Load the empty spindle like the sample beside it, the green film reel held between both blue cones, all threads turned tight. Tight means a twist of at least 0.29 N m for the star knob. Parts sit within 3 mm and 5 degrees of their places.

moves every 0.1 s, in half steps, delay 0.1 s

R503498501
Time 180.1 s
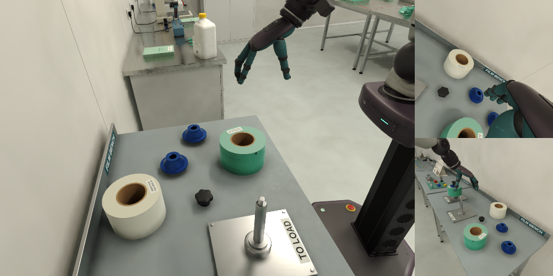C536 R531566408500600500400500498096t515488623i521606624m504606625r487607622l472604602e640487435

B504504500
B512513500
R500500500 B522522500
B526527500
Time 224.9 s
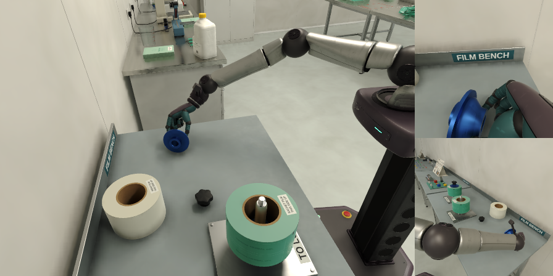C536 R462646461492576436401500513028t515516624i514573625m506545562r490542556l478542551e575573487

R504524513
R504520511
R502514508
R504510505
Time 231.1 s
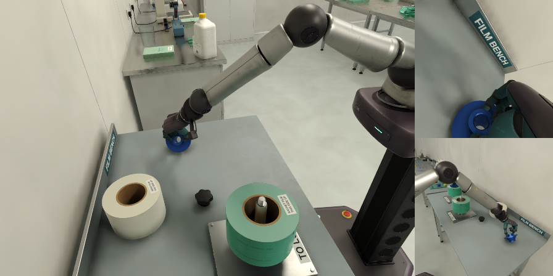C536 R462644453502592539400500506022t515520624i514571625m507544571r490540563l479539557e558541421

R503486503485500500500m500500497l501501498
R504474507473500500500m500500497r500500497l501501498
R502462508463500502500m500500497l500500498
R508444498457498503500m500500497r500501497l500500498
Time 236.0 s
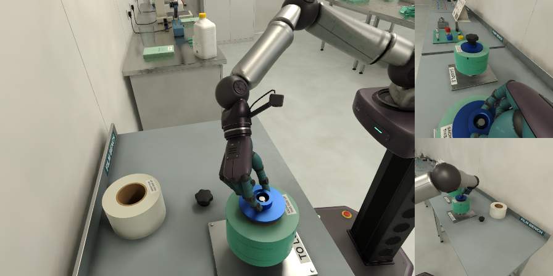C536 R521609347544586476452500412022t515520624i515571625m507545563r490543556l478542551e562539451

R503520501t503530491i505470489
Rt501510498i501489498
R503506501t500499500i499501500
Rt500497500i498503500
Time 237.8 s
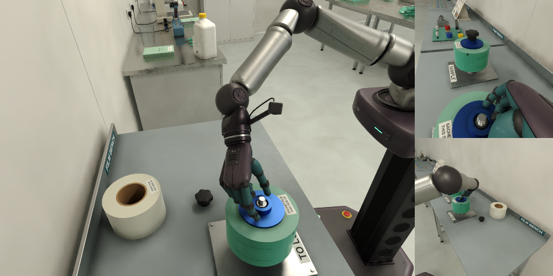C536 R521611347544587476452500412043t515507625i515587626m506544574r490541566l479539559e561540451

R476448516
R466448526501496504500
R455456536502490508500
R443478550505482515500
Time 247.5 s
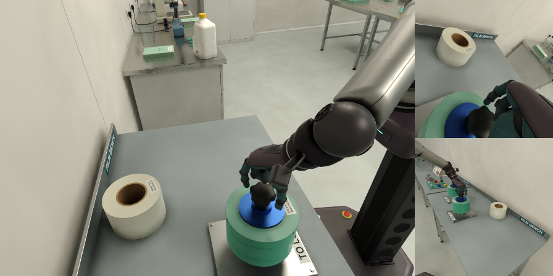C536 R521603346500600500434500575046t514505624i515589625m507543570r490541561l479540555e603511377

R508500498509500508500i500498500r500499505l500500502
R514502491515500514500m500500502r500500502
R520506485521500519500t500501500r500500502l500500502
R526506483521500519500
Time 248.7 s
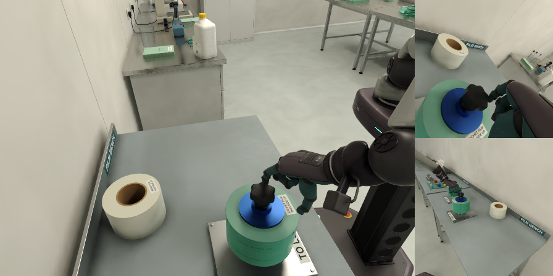C536 R534605343488598514432482571048t515506624i511596624m506543574r490540566l479539559e614512371

R494498441498486501500i505481502
R471500442498484501500i506484501
R452506463499484498500
R455502489499488498500i500505500
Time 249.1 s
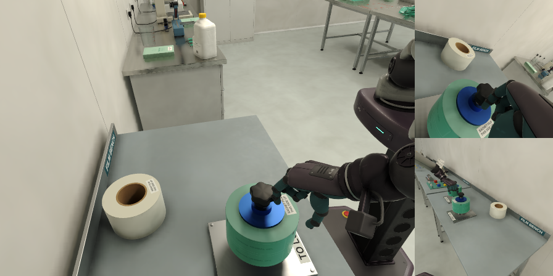C536 R531605334487598513428482567038t515506624i517576626m506543574r490540566l479539559e613515367

R459496509497490499500i498510500
R465496522498492501500i498512500
R468498538500492500500i498514499
R478498549500492500500i497516499
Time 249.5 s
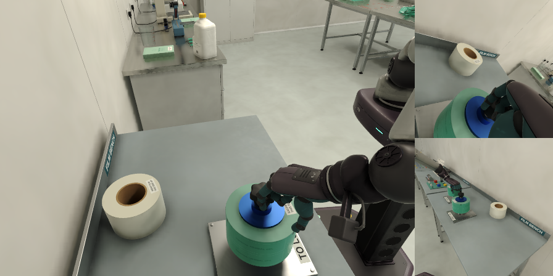C536 R525605334487599511424483563039t515507624i518579626m506543574r490540566l479539559e610515369

R494498559500494500500i496516498
R511496560500496500500i496512499
R529498550500494500500i496503499
R537500536500494500500i497498500
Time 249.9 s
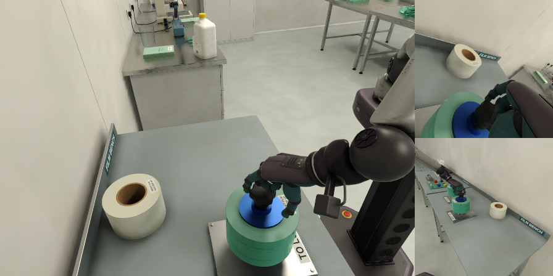C536 R525605343486599510422483560049t515506624i514597624m506543574r490540566l479539559e611510373

R543500522500494500500i498495500
R547500510500494500500i500493501
R548498493500492500500i501491501
R546498479500492500500i502489502
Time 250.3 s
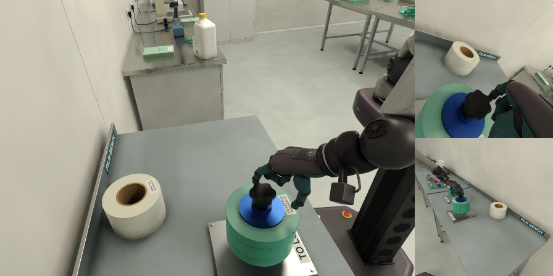C536 R531605346486598510420483557049t515506624i512598623m506543574r490540566l479539559e616507376

R536498461500490500500i503486502
R522498451498490501500i504484502
R504498442498488501500i505482502
R486498437498484501500i506480502
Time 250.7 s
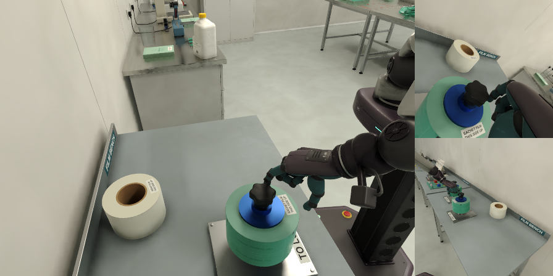C536 R536605344486598511420482557046t515506624i511592624m506543574r490540566l479539559e618507374

R465502438498482501500i506484501
R451508459499482498500i504497501
R467502488i500505501
Ri498509500
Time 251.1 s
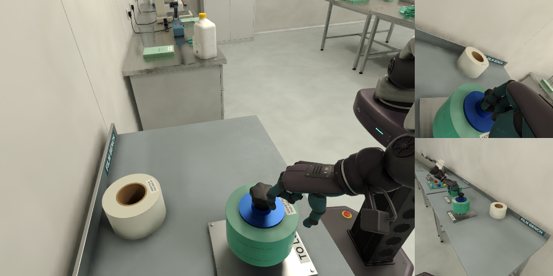C536 R530606335485598509415482550038t515506624i517577626m506543574r490540566l479539559e615510372

Ri498511500
Ri498512499
Ri498513499
Ri497513499
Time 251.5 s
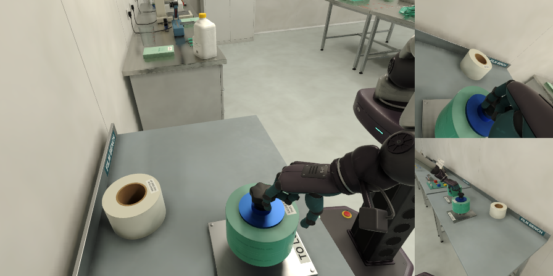C536 R530605334485599508414483548041t515507624i517581626m506543574r490540566l479539559e615510372

Ri497513499
R499498511i496512498
R488498516i496512498
R476498523501500502500
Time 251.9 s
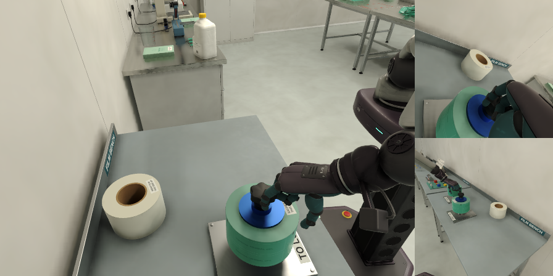C536 R530605334485599508414483548043t515506624i517586625m506543574r490540566l479539559e615510372

R469498533501498502500i495511498
R470498545502496499500
R481498552500496500500
R495498556500496500500i495501500
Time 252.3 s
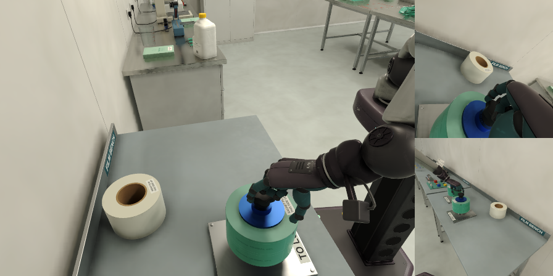C536 R525605340485599508412483545049t515506624i514597624m506543574r490540566l479539559e613509374

R512500549500494500500i497497501
R525498545500494500500i500494501
R536500535500492500500i501493501
R545498523500492500500i502492501
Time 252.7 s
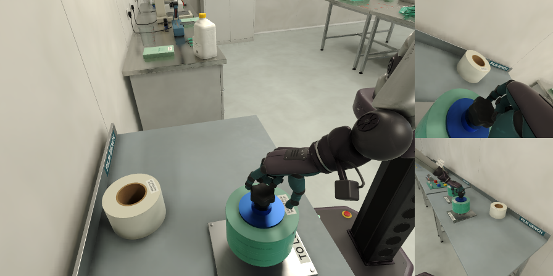C536 R527605347485599507411483542048t515506624i512595624m506543574r490540566l479539559e615505378

R550498505500492500500i502491501
R549498490500492500500i503489501
R543500471500492500500i503487502
R533500458500490500500i504485502
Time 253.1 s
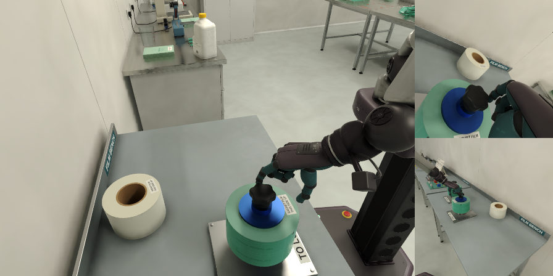C536 R534606348484599507410483540048t515506624i511595624m506543574r490540566l479539559e619502380

R518500446498488501500i505484502
R503500436498486501500i506484501
R483502434498484501500i506489501
R462508447499484498500
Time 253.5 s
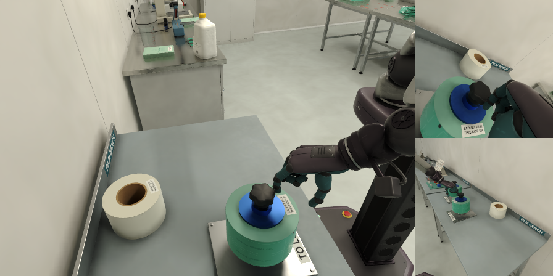C536 R536605340483598506408482536038t515506624i516576625m507543574r490540566l479539559e620504378

R456502481499488498500i501505500
R456496501497490499500i500507500
R459496517498490501500i499510500
R462498531500492500500i499512500
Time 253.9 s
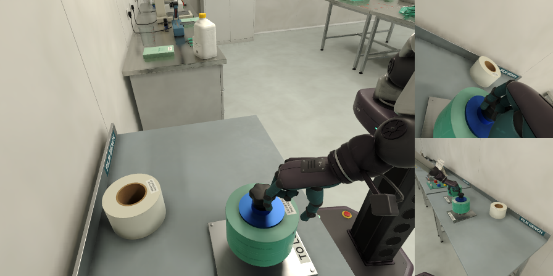C536 R529606337484599505406483530038t515507624i518577625m507543574r490540566l479539559e616505377

R470500545500494500500i499513500
R482498556500494500500i498512499
R500498559500494500500i496507499
R519498553501494502500
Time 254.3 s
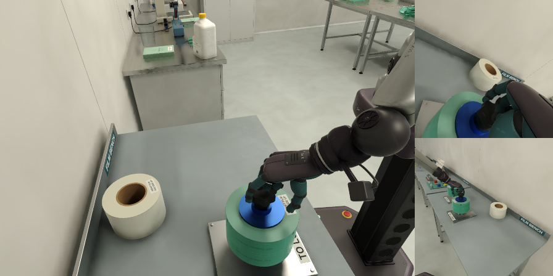C536 R525606344484599504405483526047t515506624i518594625m507543574r490540566l479539559e615504380

R532500540501494502500i496498500
R541500529500494500500i496495500
R547500514500492500500i497492501
R551498502500492500500i499488502
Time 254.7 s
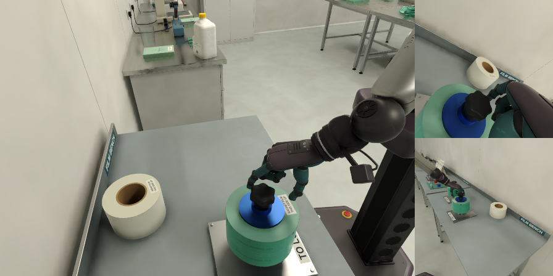C536 R530606350483598504404483522049t515506624i512597624m507543574r490540566l479539559e619500383

R548498485500492500500i502487502
R542498468500490500500i503484502
R528500451500488500500i504484502
R514500439497486499500i504484501
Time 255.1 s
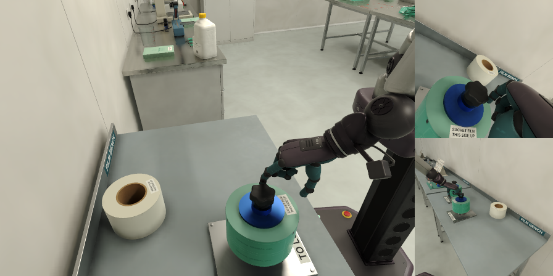C536 R536606350483598505404482521045t515506624i512589625m507543574r490540566l479539559e622499384

R495502432497484499500i504489500
R477506434497482499500i504498500
R461504471501488497500i502504501
R457500491499490498500i501508501
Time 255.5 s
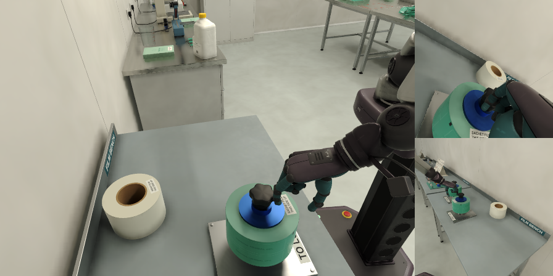C536 R534606339483598503403482514038t515506624i517575625m507543574r490540566l479539559e621501381

R455498510500492500500i500510501
R455498523498492501500i499512500
R462498539500494500500i499514500
R472498551500494500500i498513499
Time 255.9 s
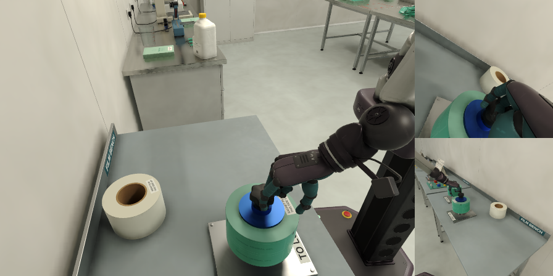C536 R528606340483599501402483508042t515507624i519585626m507543574r490540566l479539559e617502382

R487498559500496500500i497508499
R507496554498494501500i496502499
R524498547500494500500i497498500
R535500537501492502500i496495500
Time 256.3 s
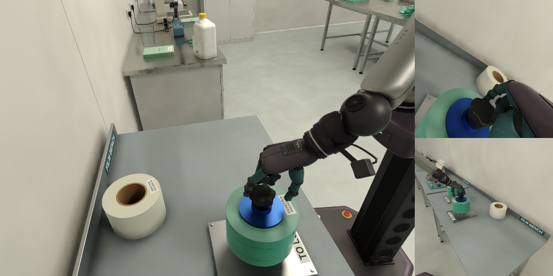C536 R526606349483599501402483505048t515506624i516596624m507543574r490540566l479539559e618500385

R543500524500492500500i497492500
R549500509500492500500i498489501
R548498493500492500500i501488501
R545500475500490500500i503486502
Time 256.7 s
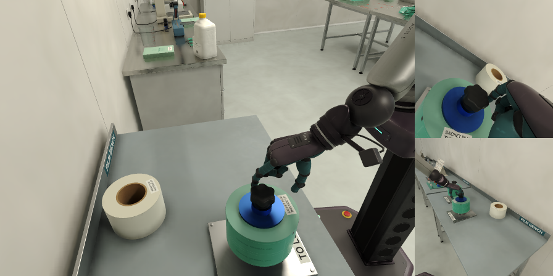C536 R532606353483598501402483502048t515506624i511596624m507543574r490540566l479539559e622498387

R536500457i504485502
R523500442498486501500i504486501
R508502432497484499500i504490501
R487506433499482498500i503500501
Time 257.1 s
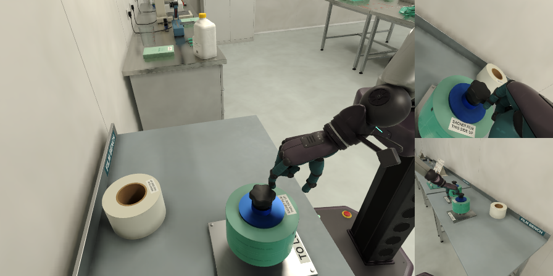C536 R537606347482598499402482498038t515506624i515575625m507543574r490540566l479539559e625498386

R467504462501488497500i502507501
R458500482499490498500i501509500
R454498500498492501500i500512500
R452498513498492501500i499514500
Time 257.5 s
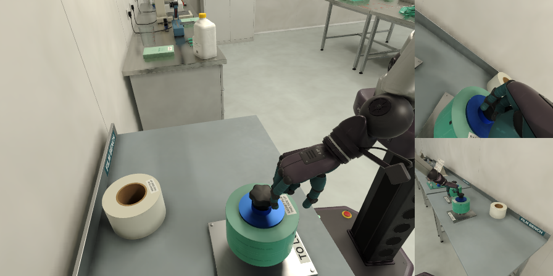C536 R532606340483599498402483491038t515507624i518576625m507543574r490540566l479539559e620500384

R455498531500494500500i499515500
R462496544500494500500i498513499e477498514
R476496542i497508499e485496513
Ri497502499
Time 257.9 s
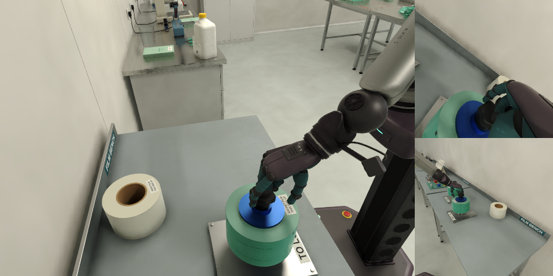C536 R526606346483599498402483488047t515506624i517594625m507543574r490540566l479539559e617500386

R499498511i497498500
Ri497496500
Ri497495500
Ri498494501
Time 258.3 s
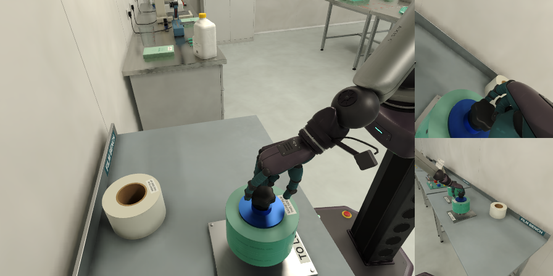C536 R525606347483599498402483487047t515506624i514593624m507543574r490540566l479539559e617499386

R497498503501502497500t501503500i501493501
R490496501503506489500t501513500i502484501m500500499r500500498l500500499
R481492500504508480500t501523498i502474499m500500497r500500497l500500497
R477492499503510472500t502532494i503464495r500500497
R479492499502508472500t502530492i503463493m500500497r500500497l501501497
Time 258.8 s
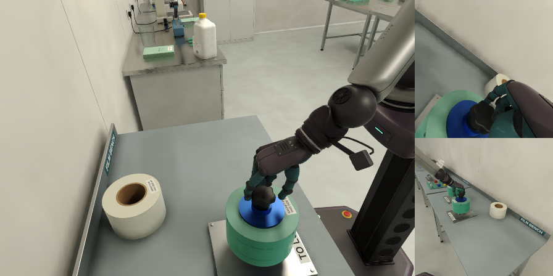C536 R523606346489599500401489490030t515519624i515584625m507543572r490540564l479539557e610499392

R487494500500506479500t503536489i504462490m500500497r500500497l501501498
Rt504542485i504463489m500500497l501501498
Rt504545484m500500497r500500497l500500498
R499496503i504466490m500500497l500500498
